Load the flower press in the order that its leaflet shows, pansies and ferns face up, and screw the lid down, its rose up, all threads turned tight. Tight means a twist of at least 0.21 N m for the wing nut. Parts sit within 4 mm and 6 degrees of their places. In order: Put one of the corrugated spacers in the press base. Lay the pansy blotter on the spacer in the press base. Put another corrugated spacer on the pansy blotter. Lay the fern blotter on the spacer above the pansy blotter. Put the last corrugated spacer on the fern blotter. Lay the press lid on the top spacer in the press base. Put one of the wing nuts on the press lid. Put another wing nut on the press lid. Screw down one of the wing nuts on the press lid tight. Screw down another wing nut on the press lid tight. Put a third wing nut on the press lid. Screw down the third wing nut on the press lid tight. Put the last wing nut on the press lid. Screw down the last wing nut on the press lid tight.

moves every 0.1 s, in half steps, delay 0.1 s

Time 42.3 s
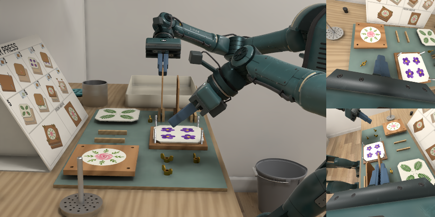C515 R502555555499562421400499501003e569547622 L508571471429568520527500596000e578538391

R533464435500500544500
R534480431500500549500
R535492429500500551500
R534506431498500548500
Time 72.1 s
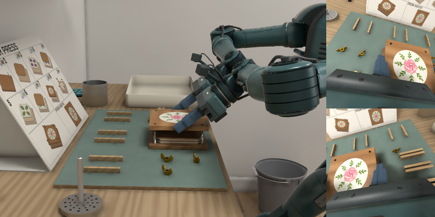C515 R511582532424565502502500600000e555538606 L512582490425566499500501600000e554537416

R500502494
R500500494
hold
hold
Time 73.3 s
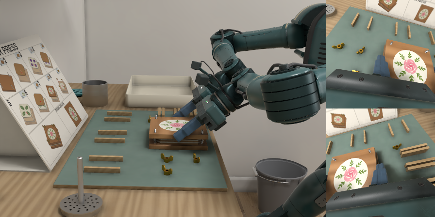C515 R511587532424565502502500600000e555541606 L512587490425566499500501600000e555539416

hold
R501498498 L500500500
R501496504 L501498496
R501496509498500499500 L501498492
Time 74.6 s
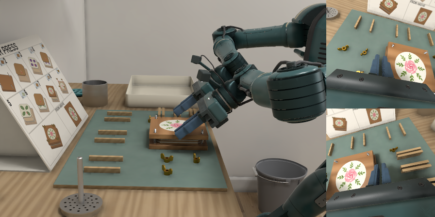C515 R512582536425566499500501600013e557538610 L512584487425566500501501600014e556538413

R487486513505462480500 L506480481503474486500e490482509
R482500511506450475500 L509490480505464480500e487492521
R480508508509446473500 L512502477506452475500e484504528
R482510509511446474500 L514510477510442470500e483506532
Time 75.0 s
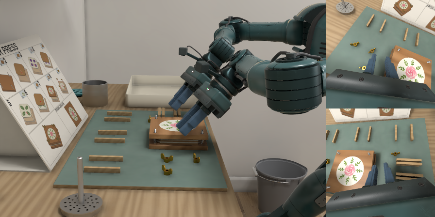C515 R508580539442579479465499594019e564529621 L515580482438576483473499596026e554535416

R482510509510448476500 L517514481515440469500e485488525
R484510509512450479500 L517516482517438470500e487468521
R484510509515450480500 L516514484520438473500e492464510
R483512513518448483500 L518512485523438476500e501486498
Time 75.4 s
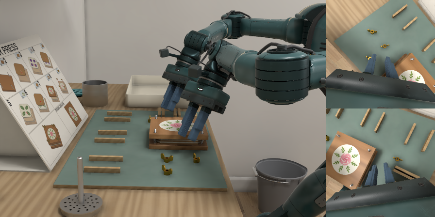C515 R505582540464588469436500577019e564526621 L518583478465589471436500577026e552532420

R480512514522444484500 L515512486528438480500e510510484
R480512516527440484500 L515514488529440482500e515522474
R476512519530436487500 L512514489530442487500e519524470
R473512523531432489500 L509510492529444491500e519518470
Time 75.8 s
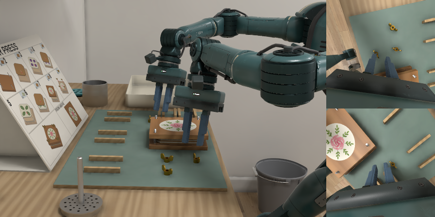C515 R500584544488596475409499542019e558524613 L521586476491598480408499539026e553532417

R473510523532436492500 L508508494526452492500e521518469
R476510521529444495500 L506506494521462494500e520516473
R480506516522456497500 L506506496516470497500
R486504510515470499500 L503504499511480498500
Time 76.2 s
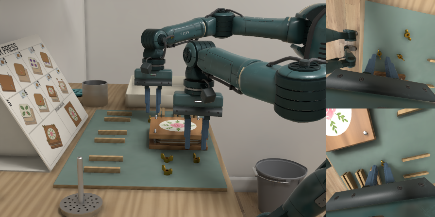C515 R494587548500600495400500497019e551523601 L523587474500600496400500505026e558537411

R492502506 L500502500505490498500
R499500504502496501500 L500500500
hold
hold
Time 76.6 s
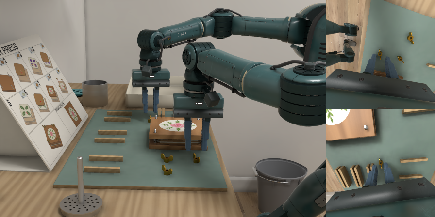C515 R493587550501600499401501487019e550523597 L523588474502600500400502498026e559538409

hold
R498516499501500503500 L502516501501500503500
R498532499 L504532501
R500536500 L504536499
R500530500 L502532501
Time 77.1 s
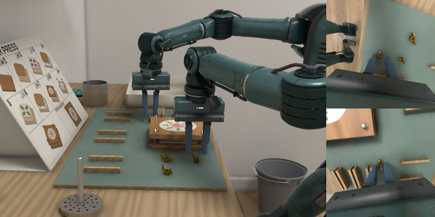C515 R493591549500600500401500487019e550526597 L524592474501600501400501498026e560540408

R500518500 L500518500
L500506500
hold
hold
R500500500500500500481 L500500500500500500474
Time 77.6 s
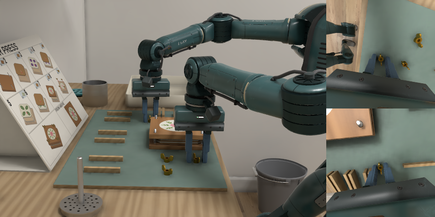C515 R493594550500600500401500487019e550527597 L524596474500600501400500498026e560541408

hold
hold
hold
hold
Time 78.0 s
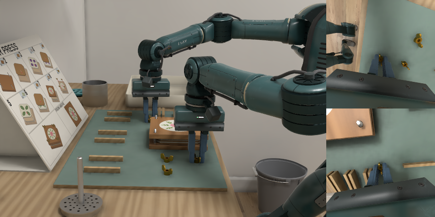C515 R493594550500600500401500487013e550527597 L524596474500600501400500498012e560541408

hold
R500490500 L500492500
R500472500 L500480500
R501460503500486500500 L502470507
R503458503501460498500 L503464516
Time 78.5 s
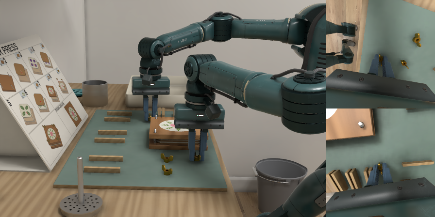C515 R493590550500600500401500486013e550524598 L524593475500600501400500498012e560540408

R506468502501436498500 L506458527
R508480501498416499500 L509454537499502497500
R508488494498406499500 L509460547
R507492485501404498500 L512474557
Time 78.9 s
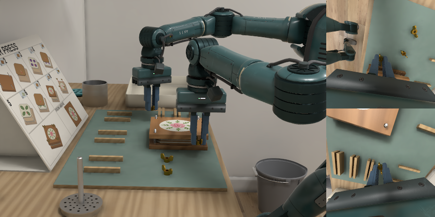C515 R494584550500600500417500445013e551523599 L525584480501600500400501499012e557537412

R507492473500404500500 L512486557500502500500
R506490464500404500500 L510492550
R507490456500402500500 L509498541
R506492445500402500500 L508504532502502501500
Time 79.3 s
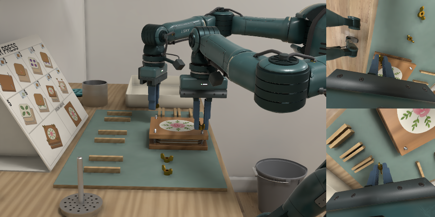C515 R496582545500600500475500403013e550523597 L528580492501600500400501500012e552536421

R508492439500408500500 L506506521
R506492439500418500500
R505494449500432500500
R504496463500452500500
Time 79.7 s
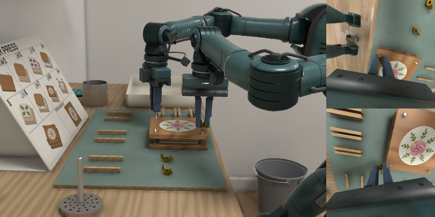C515 R497581532500600500544500410013e547523588 L529581497501600500400501501012e550536425

R503498478498474499500
R501498490498490499500
hold
hold
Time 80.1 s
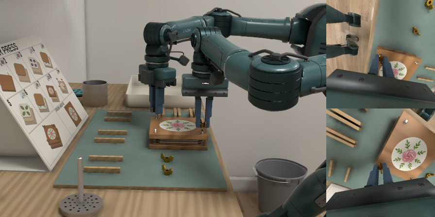C515 R498580526500600499564499423013e546523584 L529581497501600501400501501012e550536425

hold
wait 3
R498504499
R496510499500502500500
R496510499500520500500 L500504500
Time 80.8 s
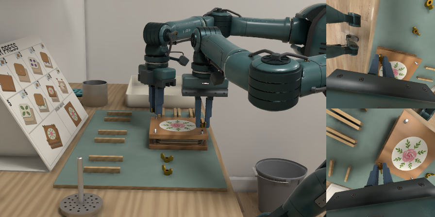C515 R498581526500600499564499423013e546523584 L529581497501600501400501501012e550536425

R500506500500544500500 L500508500500504500500
R500504500500568500500e499492497 L500508500500522500500
R500504500500584500500 L500506500500544500500
R500502500500594500500 L500504500500566500500
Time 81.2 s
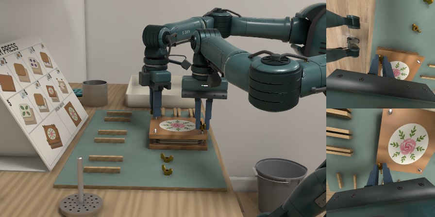C515 R497582526500600499520499402013e546522583 L529583497501600501402501518012e550536425

R499504502500600500500 L500504500500584500500
R499502502500604500500 L501502498500594500500
R500502500500606500500 L501502498500602500500
R500504500500604500500 L500502500500604500500
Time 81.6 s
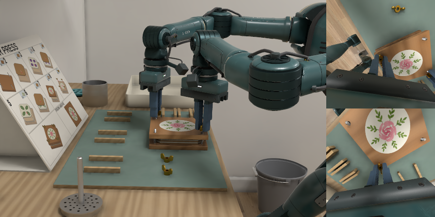C515 R497582526500600499453499412013e546523584 L529583496502600500429501571012e550536425

R502504501500604500500 L500504500500604500500
R502504501500604500500 L500504500500604500500
R502502501500604500500 L499502497501604498500
R500504500500604500500e502490501 L499502497501604498500
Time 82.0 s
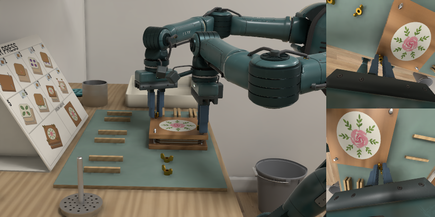C515 R497583526500600499404500471013e546522584 L529584496502600499501501600012e550535425

R500504500500604500500 L498502499500604500500
R500504500500606500500 L500502500500606500500
R500504500500606500500 L498502499500606500500
R500504500500606500500 L498502499500604500500
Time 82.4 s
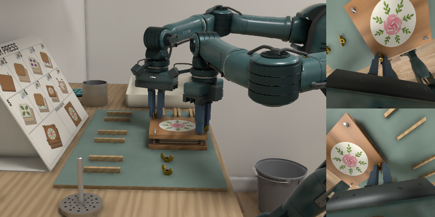C515 R498583526500600499413500549013e546521584 L529584496502600498572500569012e550534425

R500504500500606500500 L498502499501604498500
R500504500500606500500 L497502501501604498500
R500504500500608500500 L499502502500606500500
R500504500500606500500 L499502502500608500500
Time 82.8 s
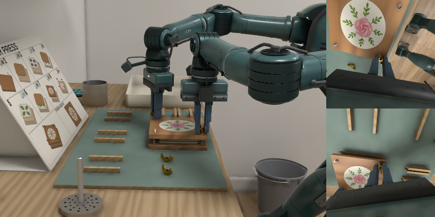C515 R498583526500600499476501597013e546520584 L529584496501600498600499496012e550533425

R498504499500606500500e498492493 L499502502501608498500
R497504501500606500500 L499502502501606498500
R497504501500606500500 L499502502500606500500
R497504501500606500500 L499502502501608498500
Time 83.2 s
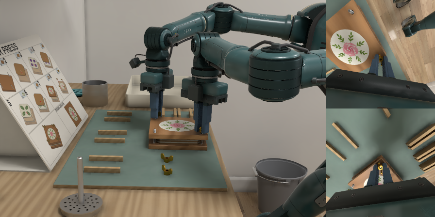C515 R498583526500600499554501584013e546518583 L528584496500600498565499424012e550532425

R497504501500608500500 L501502503501608498500
R499504502500608500500 L501502503501608498500
R499504502500606500500e501488496 L501502503501606498500
R499504502500608500500 L501502503500608500500
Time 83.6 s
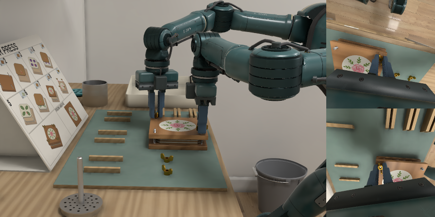C515 R498583526500600500598500519013e546517582 L528584496500600499489499401012e550532424

R499504502500598500500 L501502503500606500500
R499504502500560500500 L501502503501606498500
R499504502500522500500 L502502501501600498500
L502502501500562500500
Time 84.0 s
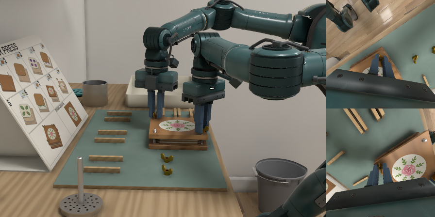C515 R497583526500600500593500462013e546515581 L528584496500600500421500439012e550531424

L502502501498522499500
hold
hold
R499504502500500500537 L502502501501500498538
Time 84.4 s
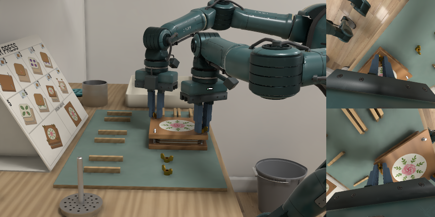C515 R497583526500600499592500461013e546515581 L528584496500600500411500455012e550531424

hold
hold
hold
hold
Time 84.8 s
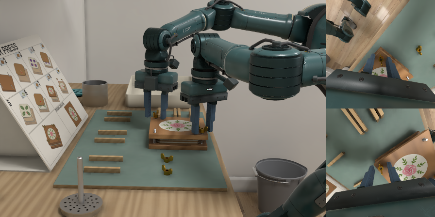C515 R497584526500600500592500461040e546515582 L529585497501600500411501455036e550531424

hold
hold
hold
L500500500500476500500
L500500500500432500500e499496502
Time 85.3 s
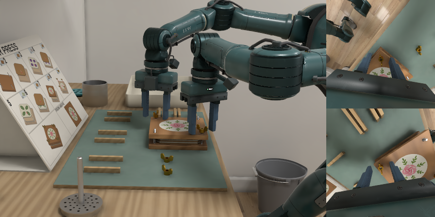C515 R497584526500600499592500461050e546515582 L529585497501600500412501453050e550531424

R500500500500476500500 L500500500500402500500
R500500500500432500500 L500500500500394500500
R500502500501402498500 L500502500501392498500
R500502500501392498500 L500500500501390498500
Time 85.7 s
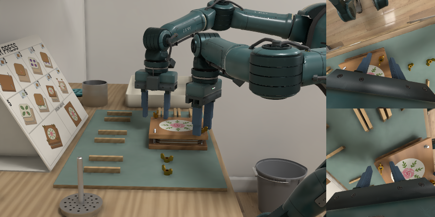C515 R497584526500600499599500484050e546516582 L529585496500600500456500410050e550531424

R500500500500390500500 L500500500500390500500
R500498500499392502500 L500500500500392500500
R500500500500394500500 L500500500500394500500
R500500500500392500500 L500500500501392498500e499500502
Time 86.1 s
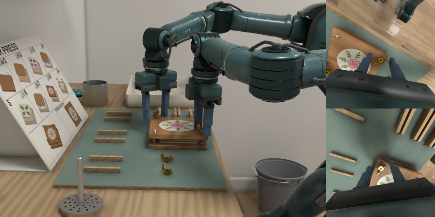C515 R497584526500600500578500562050e546518582 L529585497500600500537500407050e550532424

R500500500500392500500 L500500500501392498500
R500500500500392500500 L498500499500392500500
R500500500500392500500 L500500500500392500500
R500502500500392500500 L500500500500390500500
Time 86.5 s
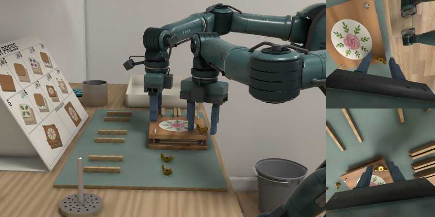C515 R497584526500600500497500600050e546520583 L529585496501600500597500474050e550533424

R500500500500392500500 L500500500500392500500
R500500500500392500500 L500502500501392498500
R500500500500392500500 L500502500501392498500e499500502
R500500500500392500500 L500500500500392500500
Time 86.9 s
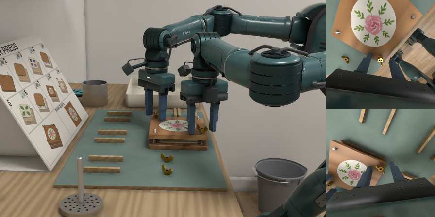C515 R497584526500600500431500573050e546521583 L529585497501600500589499545050e550534424

R500500500500392500500 L500498500500390500500
R500500500501392498500 L501500498500392500500
R500500500501392498500 L500500500500392500500
R500500500500392500500 L500500500501392498500
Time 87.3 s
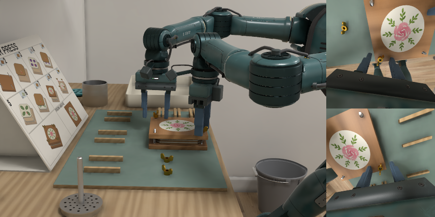C515 R497584526500600500401500488050e546523583 L529585496500600500517500599050e550535424

R500500500500392500500 L500500500501392498500
R500500500500392500500 L500500500498392499500
R500500500500392500500 L500500500498392499500
R500500500500394500500 L500500500500392500500
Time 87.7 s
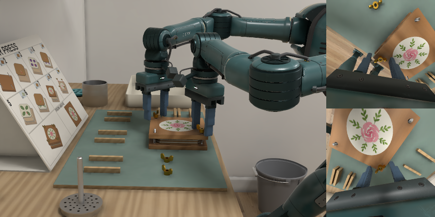C515 R497584526500600500434500425050e546523583 L529585496501600500447500585050e550536425

R500500500500392500500 L500502500500392500500e501502498
R500500500501392498500 L500502500500392500500
R500500500501392498500 L500500500500416500500
R501502498500392500500 L500500500501460498500
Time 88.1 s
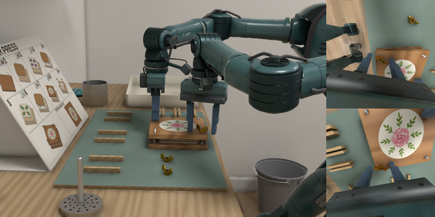C515 R497584526500600500509500400050e546524583 L529585496500600500402500519050e550537425

R502500501500416500500 L500498500
R500496500500460500500 L502496501
hold
R500498500 L500498500
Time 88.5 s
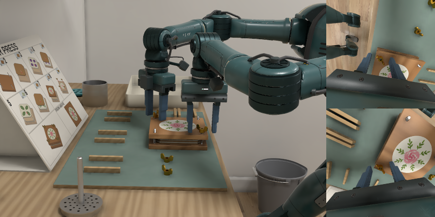C515 R498583526500600500563500423050e546525584 L529584496501600500400501501050e550538425

hold
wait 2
R500500500500500500460 L500500500500500500460
R500500500500500500460 L500500500500500500460
R500500500500500500460 L500500500500500500460
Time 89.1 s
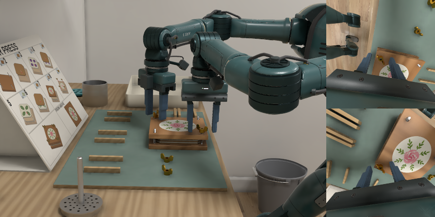C515 R498583526500600500564500423050e546525584 L529584496501600500400501501046e550538425

L500500500500500500463
hold
hold
R500500500500500500460
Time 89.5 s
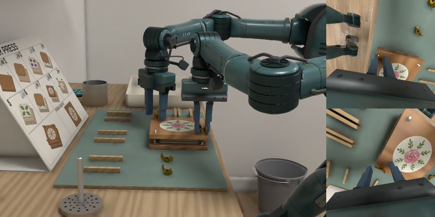C515 R498583526500600500564500423044e546524584 L529584496501600500400501501012e550538425

R500500500500500500465
hold
hold
hold
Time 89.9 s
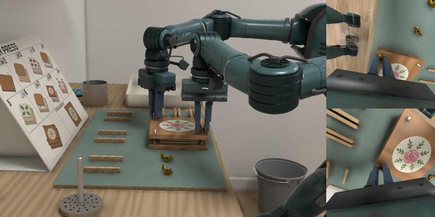C515 R498583526500600500564500423013e546524584 L529584497501600500400501501012e550538425

hold
R499500502500528500500e500494500
R499500502500574500500
R499500502500606500500 L500500500500526500500
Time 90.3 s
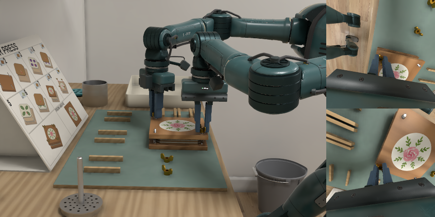C515 R498583526500600500550500413012e546524584 L529584497501600500400501501012e550538425

R500500500500616500500 L500500500500574500500
R500500500500616500500 L500500500501606498500
R498500499500616500500e502494501 L500500500501616498500
R498500499500616500500 L500500500502616501500
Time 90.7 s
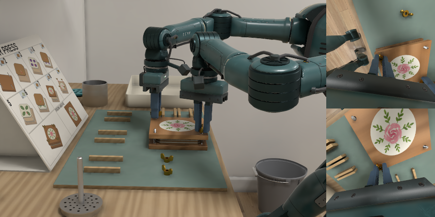C515 R498583526500600500466500406012e546524584 L529584496502600500418502557012e550537425

R500500500499616502500 L500500500501616498500
R501500498499618502500 L500500500501616498500
R501500498500618500500 L498500499503616499500
R501500498500616500500e501490498 L498500499501618498500
